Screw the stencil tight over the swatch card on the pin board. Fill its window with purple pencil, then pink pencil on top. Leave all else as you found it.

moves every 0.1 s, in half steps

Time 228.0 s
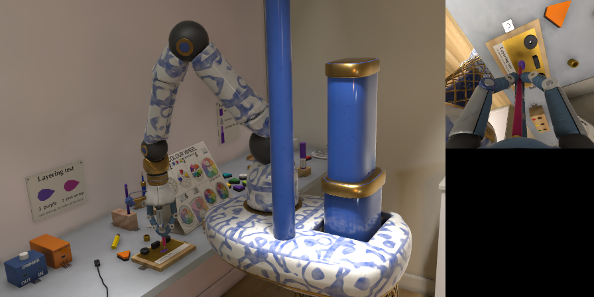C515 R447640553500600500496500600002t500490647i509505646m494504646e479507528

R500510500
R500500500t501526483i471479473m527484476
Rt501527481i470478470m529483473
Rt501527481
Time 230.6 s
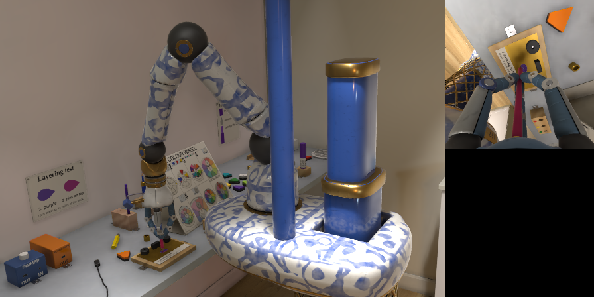C515 R446641551500600500495500600001t500491646i509504646m494503646e478507526

R523502532
R519502526
R505502509
R488502484
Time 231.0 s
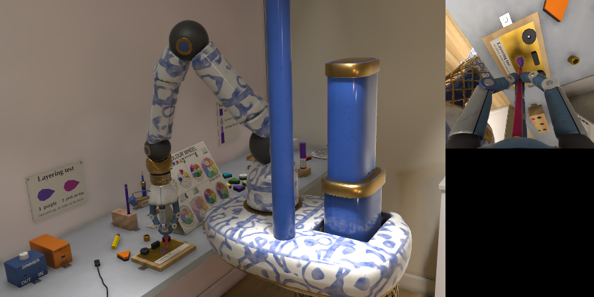C515 R449641555500600500496500600001t500491646i509504646m494503646e479506530

R475502467
R481502474
R494502493
R513502519
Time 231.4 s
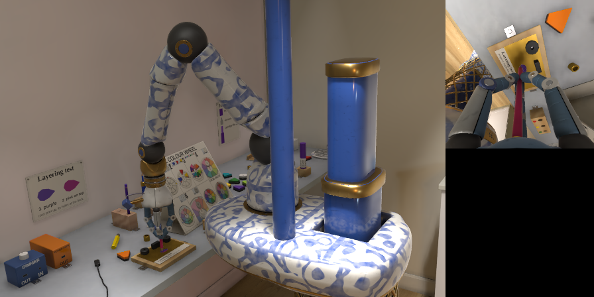C515 R446641552500600501495500600001t500491646i509504646m494503646e478507526

R526502536
R520502529
hold
Rt501532476m532480467
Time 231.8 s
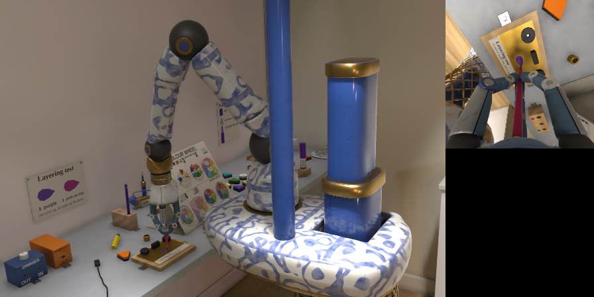C515 R449641556500600500495500600001t500491646i509504646m494503646e479506531

Rt501532476
Rt501532476
R501504503t501532476
R498504499t501532476
R485504480t501532476
R472504464t501532476i463475459
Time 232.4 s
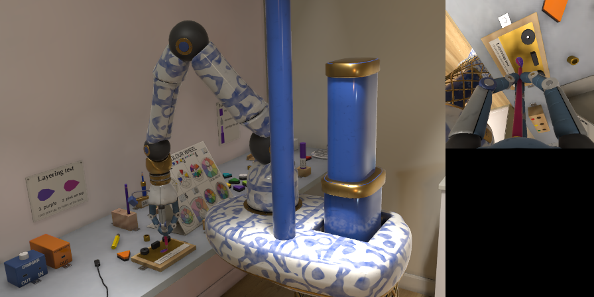C515 R448641555500600500496500600001t500491646i509505646m494504646e479507529

R478504471t501532476
R492504492t501532476
R514504522t501532476i464475460
R530504540t501532476
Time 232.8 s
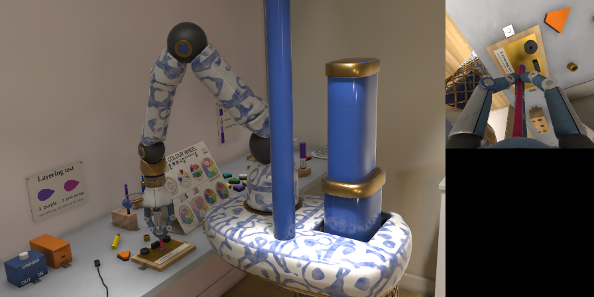C515 R446641553500600500495500600001t500491646i509504646m494503645e478507528

R523504532t501532476m532480468
R507504510t502532476
R485504480t502532476i463476459
R470504460t502532476
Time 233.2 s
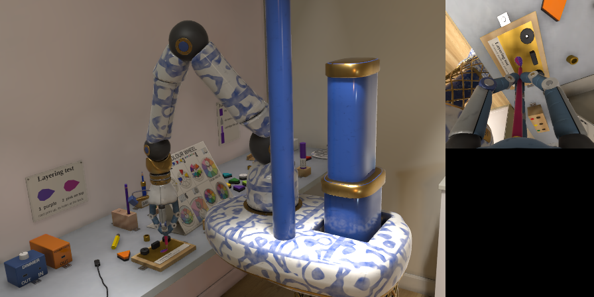C515 R448641555500600500496500600001t500491646i509505646m494504646e478507530

R475504467t502532476
R493504490t502532476
R516504523t502532476
R531504544t502532476
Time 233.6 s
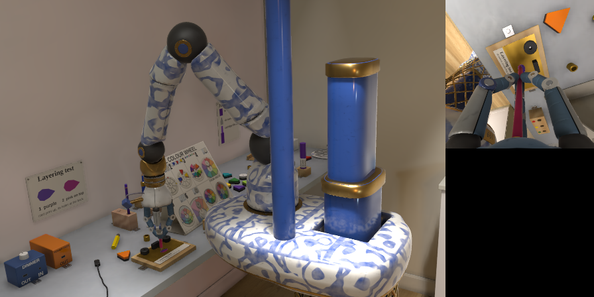C515 R446641553500600501495499600001t500491646i509504646m494503646e478507528

R524504535t502532476
R505504509t502532476
R484504477t502532476i463475459e492508474
R469504458t502532476e490512458
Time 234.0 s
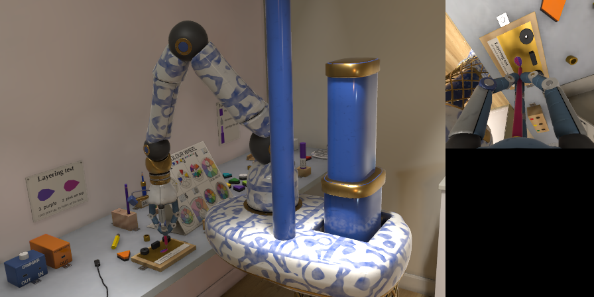C515 R448641555500600500496500600001t500491646i509505646m494503646e478507530

R475504467t502532476e492510473
R494504493t502532476
R515504524t502532476
R530504542t502532476
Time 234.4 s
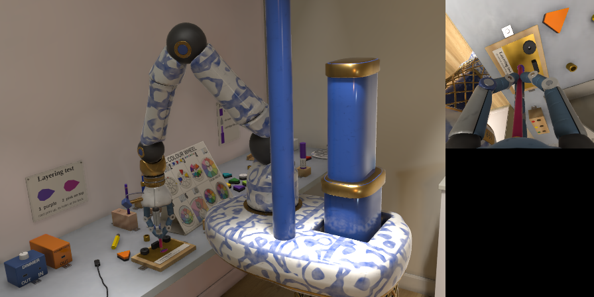C515 R446641553500600500495500600001t500491646i509504646m494503646e478508528

R523504532t502532476i464476460
R503504508t502532476m531480469
R483504479t502533476i463476459
R471504461t502532476
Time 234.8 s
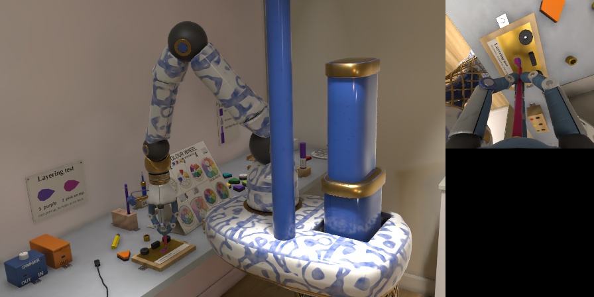C515 R447641555500600500496500600001t500491646i509504646m494503646e478507530

R476504470t502532476
R492504492t502532476
R513504521t502532476i463475458
R527504538t502532476
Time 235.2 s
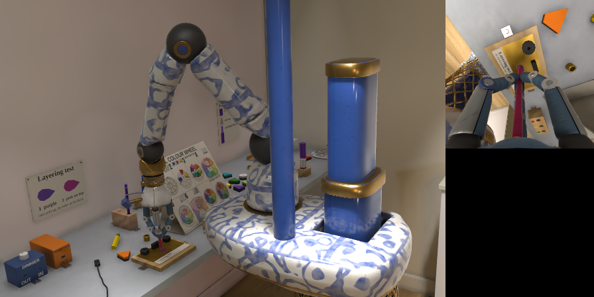C515 R445641554500600500495500600001t500490646i509504646m494503645e478508528

R520504529t502532476i463476459m531481469
R504504506t502532476
R485504480t502533476
R473504466t502532476i463475458
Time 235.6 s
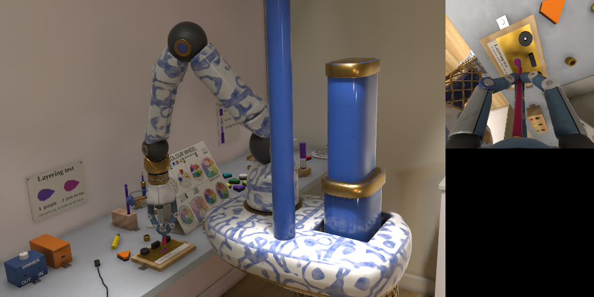C515 R447641555500600500496500600001t500491646i509504646m494503646e478507529

R479504473t502532476
R494504493t502532476i463475459
R512504518t502533475i464475459
R522504534t502532476i463475458
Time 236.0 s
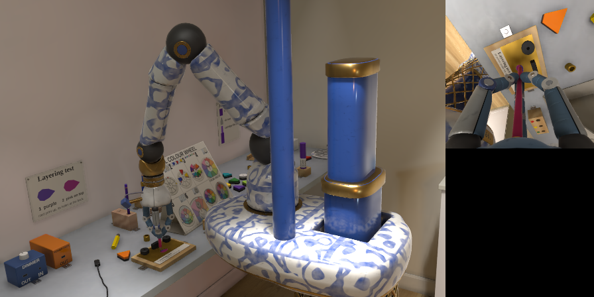C515 R445641554500600501495499600001t500490646i509504646m494503645e478508528

R517504525t502532476i463476459m531481470
R504504506t502532476
R488504484t502533476i463476458
R476504470t502532476
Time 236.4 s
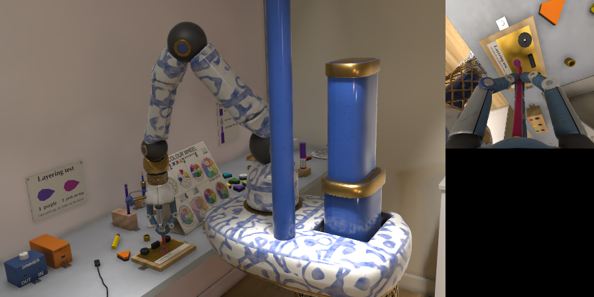C515 R446641555500600500495500600001t500491646i509504646m494503646e478508530

R482504477t502532476
R493504495t502532476i464475459
R511504516t502532476
R520504529t502532476i463475458
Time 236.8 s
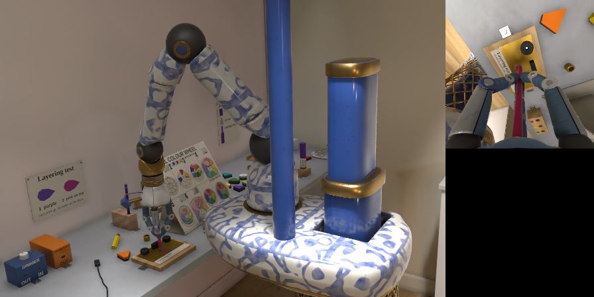C515 R445641554500600500495500600001t500490646i509504646m494503645e477508528

R516504523t502532476i464476459
Rt502533476
Rt502533475i463476458
R501504503t502533476i463476459
Rt502533475
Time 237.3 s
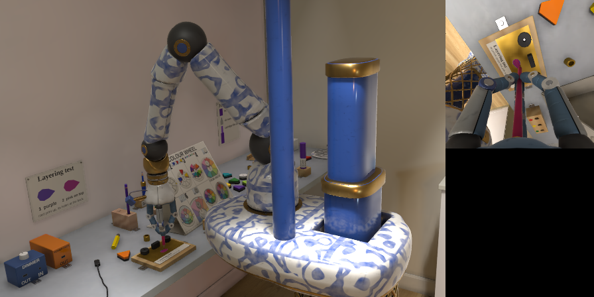C515 R447641557500600500495500600001t500490646i509504646m494503645e478507531

Rt502533476
R496502498t502533476m530481471
R487502485t502533476
R481504474t502533476i463475458
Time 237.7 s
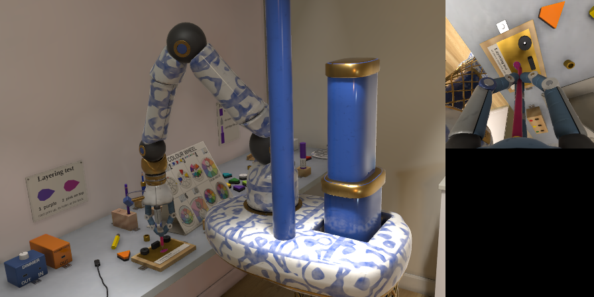C515 R445641555500600500496500600001t500491646i509504646m494503646e477508530

R487504481t502532476i463475459
R495502496t502532476i464475460
R508502512t502532476i464475459
R514504522t502532476i463475458
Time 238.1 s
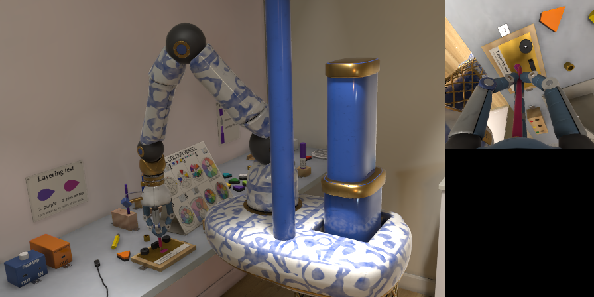C515 R445641555500600500495500600002t500490646i509504646m494503646e477508528

R509502515t502533476
R499502502t502533476i464476460
R491504491t502533476i463475458
R489504484t502532476
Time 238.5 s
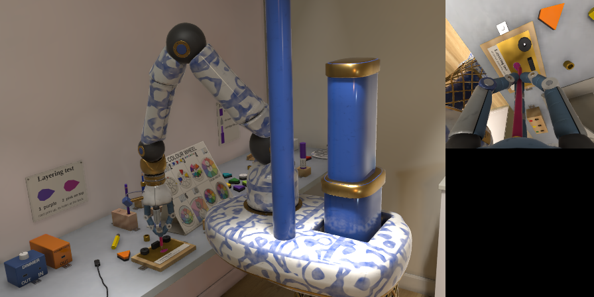C515 R445641555500600500496500600001t500490646i509504646m494503646e477508529

R493502482t502532476i463475458
R498502484t502532476i464476460
R503504488t502532476
R507502490t502532476i464475459
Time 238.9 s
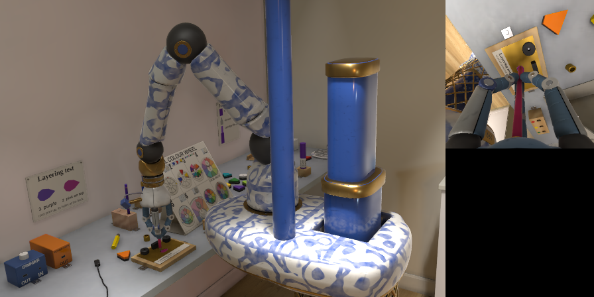C515 R445641552500600501495499600001t500490646i509504646m494503646e478508527

R510502491t502532476
R512504497t502532476
R513502499t502533475
R510502502t502532475
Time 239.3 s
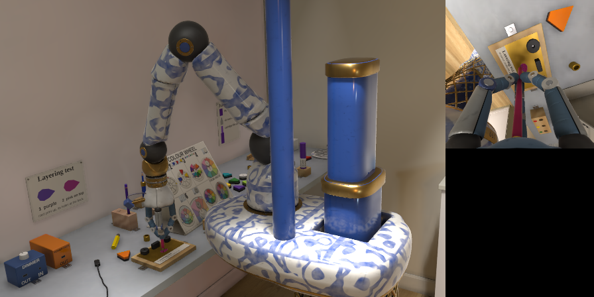C515 R447641551500600501495499600001t500490646i509504646m494503646e479507527

R508504506t502532475
R511502509t502532476
R510502511t502532476e497502503
R507504514t502532476e495502502
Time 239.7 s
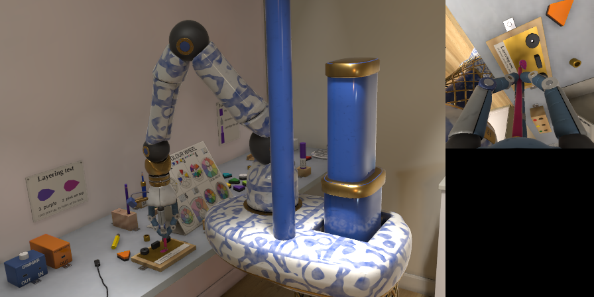C515 R449641553500600500495500600002t500490646i509504646m494503645e479506529

R504502515t502533476
R503502517t502533476m529481472
R503504519t503533476
R502502516t503533476i463476459
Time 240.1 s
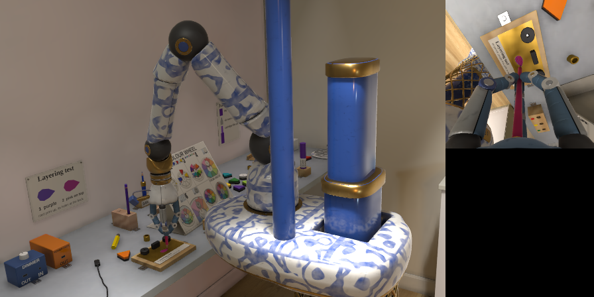C515 R449641557500600500495500600002t500490646i509504646m494503646e479507531

R498502510t503533476
R495504502t503533476
R492504499t503533475i463475457
R491502496t503533475
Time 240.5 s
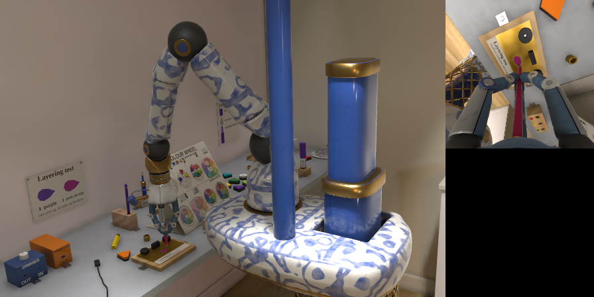C515 R448641557500600500495500600002t500490646i509504646m494503646e478507531

R487502494t503533475
R483504495t503533476i463475459
R484504493t503533475i463475458
R487502490t503533475i463475457
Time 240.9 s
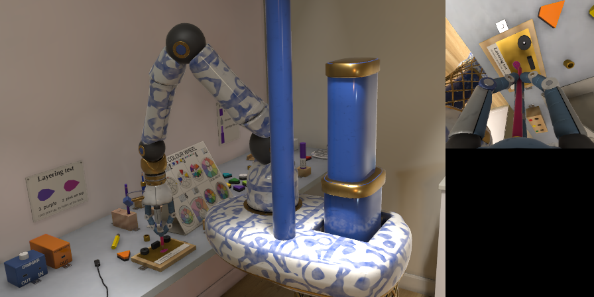C515 R445641555501600500495500600002t500490646i509504646m494503646e477508529

R488502488t503533475
R490504487t503533475i463475458
R497504488t503533475
R500502489t503533475
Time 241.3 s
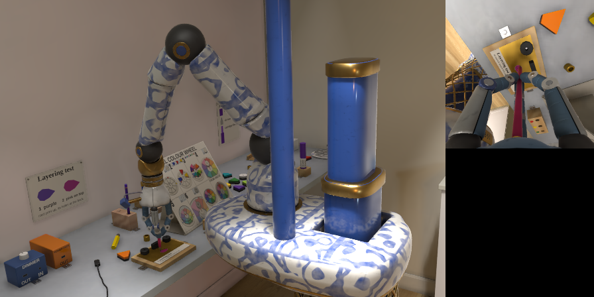C515 R444641553500600501495499600002t500490646i509504646m494503646e477508527

R501496494t503533475i464475459
R503484499t503533475
R511462505t503531478i465476462m527483476
R518448508t503526483i470478470m521486483
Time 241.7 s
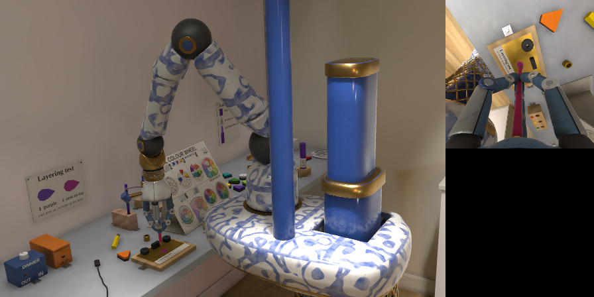C515 R446635553500600500495500600002t500490646i509504646m494503646e481506526

R515464506t503526483i469478469
Rt503531478i466476464m525484479
R497498501t503530478i467477465m524484479
Rt503527482i471478471m519487485
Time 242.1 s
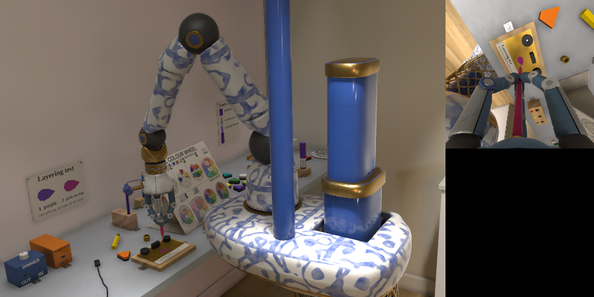C515 R447632554500600500495500600002t500490646i509504646m493503646e486503527

R500500500t503527482
Rt503527482
R498496504t503527482
R485470513t503527482
R469448526t503527482
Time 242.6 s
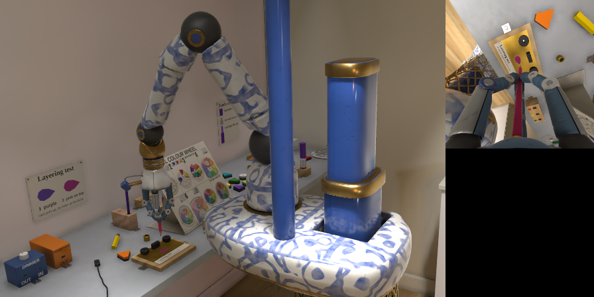C515 R444627556500600500495500600002t500490646i509504646m493503646e487502527

R447458544t503528481i469477469m522486483
R428478560t503531478i466476464m525484479
R420486567t503532476i465476461m527483476
R422488566t503533474i464475459m528482474
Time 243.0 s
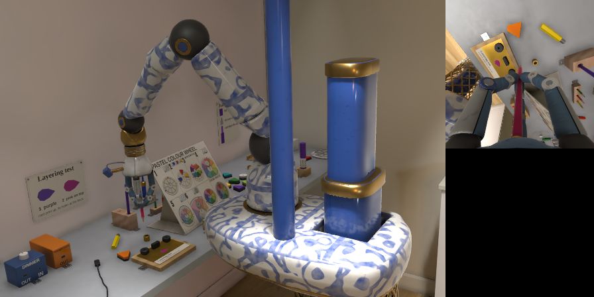C515 R429622569501600500496500600002t500490646i509504646m493503646e480506530

R422488566499500502500t503534473i463475457m530481472e442540522
R422488568t503533475
R423486569t503532475i463475458
R424486572t503532475
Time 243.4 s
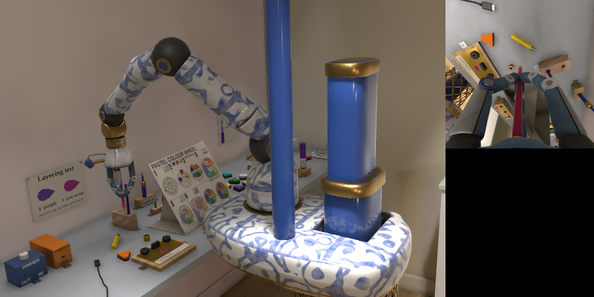C515 R412619584501600500496500600002t500490646i509504646m493503646e467516537

R423488569t503532475
R423488569t503532475
R428490573t503532475
R442494577t503532475
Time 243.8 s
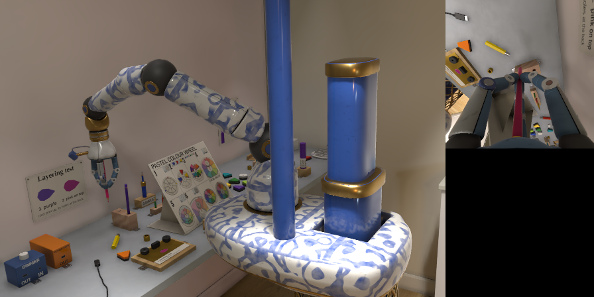C515 R396616601501600500496500600002t500490646i509504646m493503646e457529549

R485506579t503532475
R528520574t503532475
R537544554t503531478i465475462m527483476e501510522
R525566528t503526483i470478470m521486483
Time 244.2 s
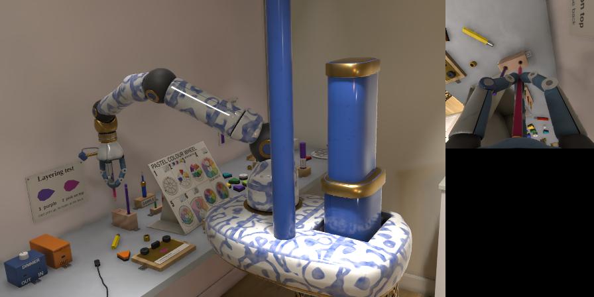C515 R400624614500600500496500600002t500490646i509504646m493503646e455536559

R510572511t503524484i471478471m519487485
R505566504t503529479i468476466m523485481
R502556501t503532476i465475461m527483476
R500548500t503528481i469477469m521486483
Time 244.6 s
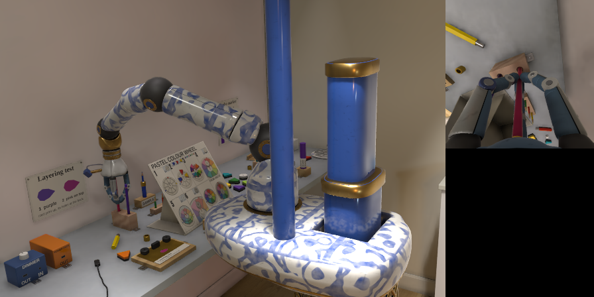C515 R401638615500600500496500600002t500490646i509504646m493503646e453542561

R500536500t503526483i471478471m519487485
R500528500t503526483
R500514500t503527482
Rt503527482
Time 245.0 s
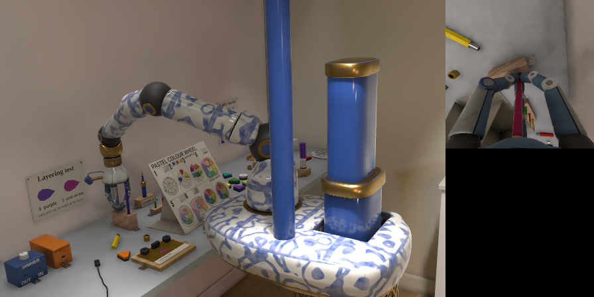C515 R401643615500600500496500600002t500490646i509504646m493503646e451545562

R500500500t503527482
R500500500t503527482
Rt502521488i476483480m515490490
R500498500t501507497i491493495m505496497
R500496500t500499500i501500500m499500500
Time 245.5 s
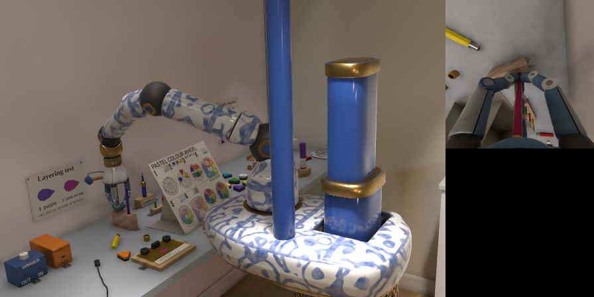C515 R401643615500600500496500600004t500489647i509505647m492503646e451545562

R500496500i501500500m499501500
R500496500t500499499i501501499m499501499
Rt500499499i501501499m498501499
Rt500495499i504502499m494503499
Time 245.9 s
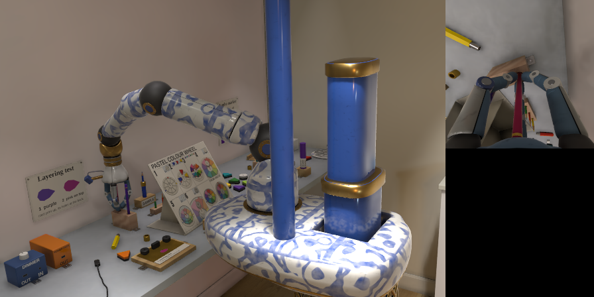C515 R401642615500600500496500600008t500487647i511506646m490505646e452545562

Rt500490499i508505499m491506500
Rt500492500i507504500m492505501
Rt500496500
R500486500t500497501i504503501m496503501
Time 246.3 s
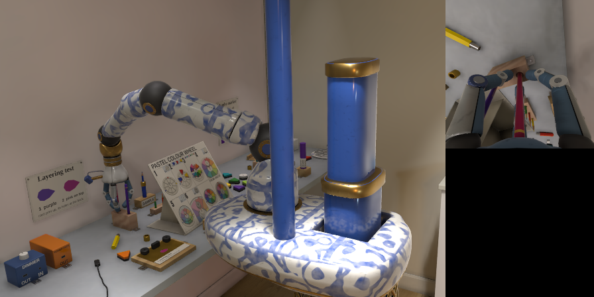C515 R401642615500600500496500600026t500479646i518510646m482510646e452545562

R500464500t500492500i507505500m492505500
R500442500t500491500i508505500m492505500
R500426500i506504500
R500416500
